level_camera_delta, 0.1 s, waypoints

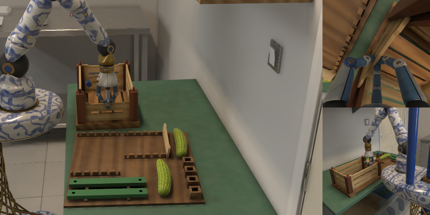R -205 851 1793, 0 100 -2, -16 2 99, 3, tips 0 -13 145, 5 6 143, -5 6 143. Base. Camera 956, 1 43 90, 100 -2 0

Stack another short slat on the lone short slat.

R500501500500500500505t500497500i502502501m498502501 B500500500
